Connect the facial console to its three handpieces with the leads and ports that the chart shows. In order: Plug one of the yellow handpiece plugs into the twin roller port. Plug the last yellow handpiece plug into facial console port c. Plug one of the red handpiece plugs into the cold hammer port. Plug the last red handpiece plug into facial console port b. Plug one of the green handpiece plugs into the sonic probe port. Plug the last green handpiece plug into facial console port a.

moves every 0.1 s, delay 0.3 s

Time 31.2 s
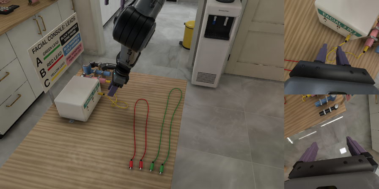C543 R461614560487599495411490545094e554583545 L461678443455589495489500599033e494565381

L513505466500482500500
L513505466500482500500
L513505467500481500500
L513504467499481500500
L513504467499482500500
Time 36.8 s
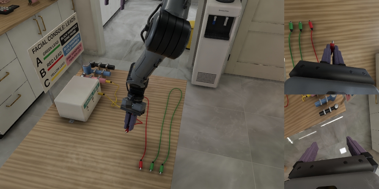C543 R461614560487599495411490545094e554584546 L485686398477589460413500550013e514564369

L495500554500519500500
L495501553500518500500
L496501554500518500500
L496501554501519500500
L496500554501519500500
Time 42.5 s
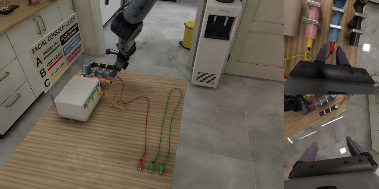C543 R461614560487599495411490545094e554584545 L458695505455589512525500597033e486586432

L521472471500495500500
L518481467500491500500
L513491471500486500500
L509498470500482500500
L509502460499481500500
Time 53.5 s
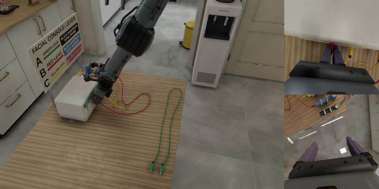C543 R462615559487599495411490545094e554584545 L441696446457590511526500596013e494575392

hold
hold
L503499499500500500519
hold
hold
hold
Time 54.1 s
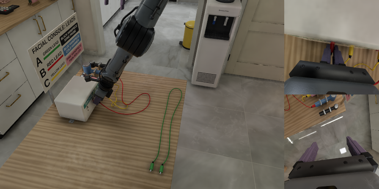C543 R461614560486599495411490545094e554584546 L441696446456589512526500597013e494576392

hold
hold
L502497499
L505490498500499500500
L510480495500498500500
L517471493500497500500
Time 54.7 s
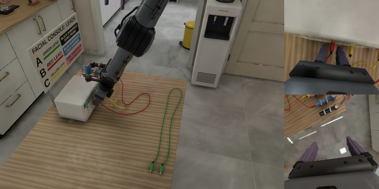C543 R461614560487599495411490545094e554584545 L442695446456589512526500597032e495575391

L524469487500496500500
L530472479500496500500
L528480477500493500500
L521490480500487500500
L517497482500483500500
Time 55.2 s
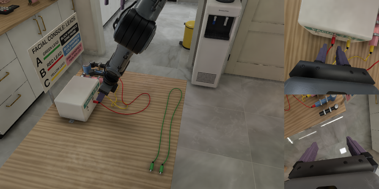C543 R461614560487599495411490545094e554584545 L449683442455589510522500598032e495566381

L518500479500482500500
L521502474500482500500
L525505470499482500500
L527506468499482500500
L527506469500482500500
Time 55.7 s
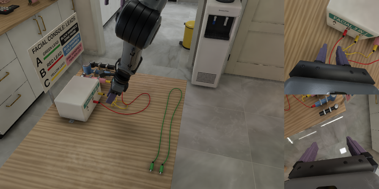C543 R461614560487599495411490545094e554584546 L461678432454589500500500600032e497559374

L526505468500482500500
L527505468500482500500
L527505468500482501500
L527505469499482500500e515499493
L527506469499482500500
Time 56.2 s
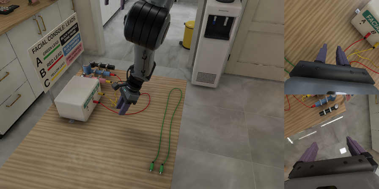C543 R461614560487599495411490545094e554584545 L476680413458589483463500593032e503558370

L528506468500482500500
L528505468500482500500
L528505469499482500500
L526505471500482500500
L522505475500482500500
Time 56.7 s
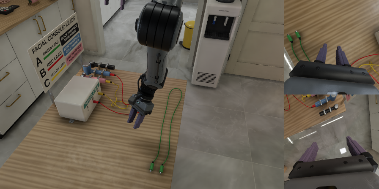C543 R461614560487599495411490545094e554584545 L491683396466589469433500574032e510557367

L518504479500482500500
L515504484500482500500
L514508481499485500500
L517514475500490500500
L515517475500494499500
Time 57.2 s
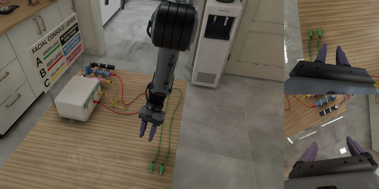C543 R461614560487599495411490545094e554584545 L505686381478589459411500546032e518556364

L508516482500496499500
L501512492500497500500
L501505496
L500501499
hold
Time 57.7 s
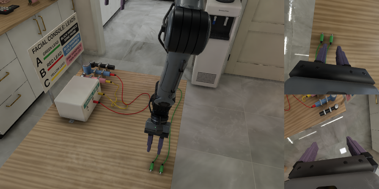C543 R461614559487599495411490545094e554584545 L512693369487589456404500529032e525559364

hold
hold
L499503497
L498507494500499500500
L497512490
L496515488500499500500
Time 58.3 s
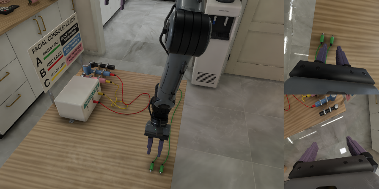C543 R461614560487599495411490545094e554584545 L512695368487589455404500528032e525560365

L497517488
L498517491
L499514494
L499509497
L499504499
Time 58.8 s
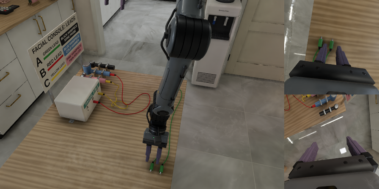C543 R461614560487599495411490545094e554584545 L510702363488589455404501526032e527565368

hold
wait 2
L500500499
L500500499500500500468
L500500500
hold
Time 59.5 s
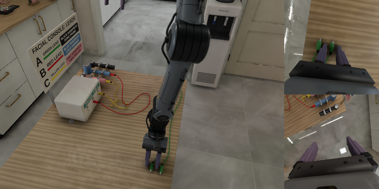C543 R461614560487599495411490545094e554584545 L510706361488589455404501526032e528569370

hold
hold
hold
L500496501
L500488502500501500500
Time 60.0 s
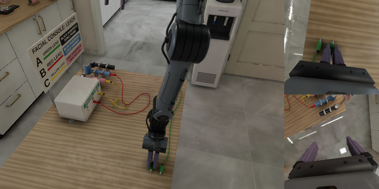C543 R461614560487599495411490545094e554584545 L510706361488589455404501526013e528569370

L500477505500502500500
L499466511500504501500
L498464520500506500500
L496470530500507500500
L494480537500510500500
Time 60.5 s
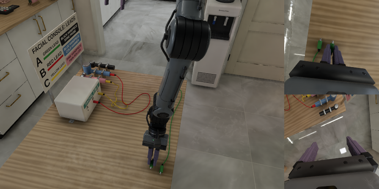C543 R461614560487599495411490545094e554584545 L510701362487589455404500528013e526564367

L493490539500514500500
L491496542500516500500
L490499549500516500500
L489501553500515500500
L489501555501515500500
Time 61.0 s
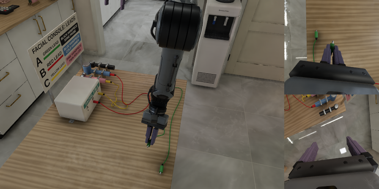C543 R461614560487599495411490545094e554584545 L507687379479589458410500545013e519556363

L489501554501515500500
L490501554500514500500
L490500555500514501500
L489500555500515501500
L489501554500515500500
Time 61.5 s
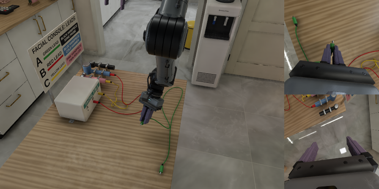C543 R461614560487599495411490545094e554584545 L501687407469589467428500569013e514566372

L490501554500514500500
L490501554500514500500
L490500554500515500500
L490500554500515500500
L490500554501514499500
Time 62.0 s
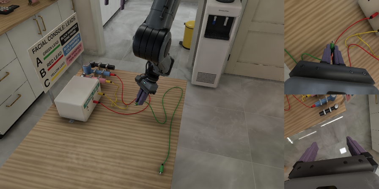C543 R461614560487599495411490545094e554584545 L496687438460588476449500586013e506579387

L490500555501514499500
L490501554500514500500
L491501555500514500500
L491500555500515500500
L491500554501515500500
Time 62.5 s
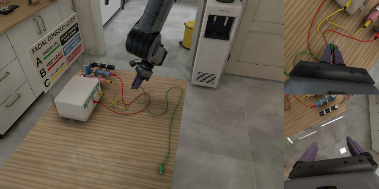C543 R461614560487599495411490545094e554584545 L490687465456589487473500596013e500586404

L491500552501516500500
L491501546500516500500e501506526
L490503539500515500500
L488508533500512499500
L481513532501508500500
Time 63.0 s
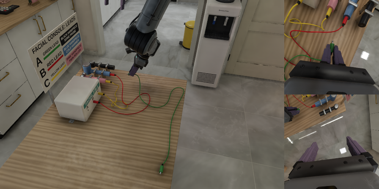C543 R461614560487599495411490545094e554584545 L485687499453588502504500600013e498591422

L480515527501504500500
L484514516500503500500
L489510506
L495504501500501500500
L499500500
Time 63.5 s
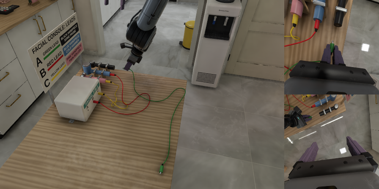C543 R461614560487599495411490545094e554584545 L476693518455589511524500597013e499594436

hold
hold
hold
L494500502
L487500504
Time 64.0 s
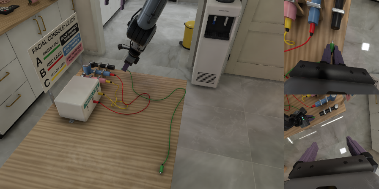C543 R461614560487599495411490545094e554584545 L473695519455589512526500597013e499594439

L484499505
L486499504
L488500502
L490500503
L491500503
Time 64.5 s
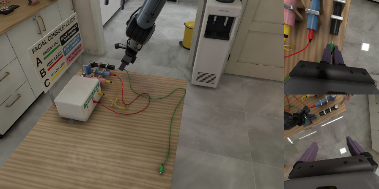C543 R461614560487599495411490545094e554584545 L468695521455589512526500597013e499593441

L492499502
L493499502
L492499502
L491499502
L489499503
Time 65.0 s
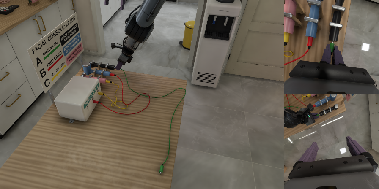C543 R462614560487599495411490545094e554584545 L463695522455589512526500597013e498592443

L488498503
L487498504501500501500
hold
hold
hold
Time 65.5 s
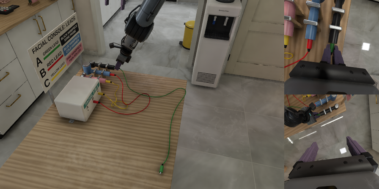C543 R462615559487599495411490545094e554584545 L461695522456589511526500597013e497592445

L493498502
L497499501
L500499500
L503499499
hold
hold
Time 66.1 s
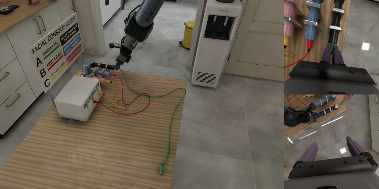C543 R462614560487599495411490545094e554584545 L461695522456589512526500597013e497592445

hold
L503500499500500500520
hold
hold
hold
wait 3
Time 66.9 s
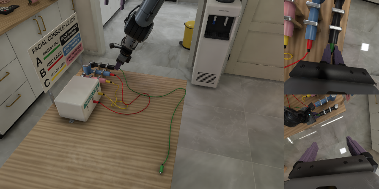C543 R461614560486599495411490545094e554584545 L461695522455589512526500597018e497592444

hold
L503496500
L506488499500499500500
L511479495500498500500
L517470490500497500500
L521467482500496500500
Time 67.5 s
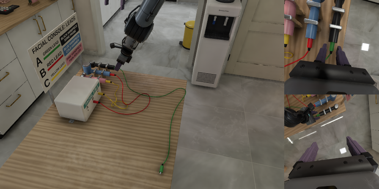C543 R461614560487599495411490545094e554584545 L462695522455589512526500597033e497592443

L523470471500495500500
L521479464499492500500
L517491463499486500500
L515498461500483500500
L515502453500484500500
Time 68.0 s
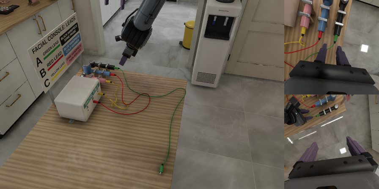C543 R461614560487599495411490545094e554584545 L471681516455589510521499598033e495590427

L516505447500485500500
L517505446500485500500e504492471
L518504447500486500500
L518504446499486500500
L516504446499485500500
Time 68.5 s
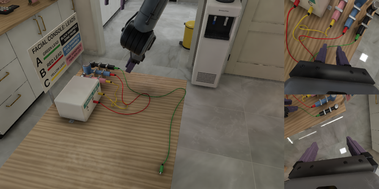C543 R461614559487599495411490545094e554584545 L481678490454589497492499600033e496587412

L517505448500485500500
L518505447500486500500
L518504447500486500500
L518504447500486500500
L518505447499486500500
